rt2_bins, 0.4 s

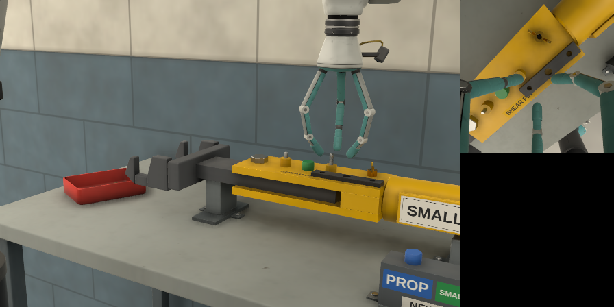R 601 -252 186, 0 0 -100, -96 -29 0, 48, tips 0 -30 199, 26 15 199, -26 15 199. Base. Camera -342 -616 420, 82 52 -24, 53 -85 1

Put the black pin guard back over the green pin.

0 122 114 127 129 128 86 186 128 128 128 128 128 128 128 128 128 128 128 128
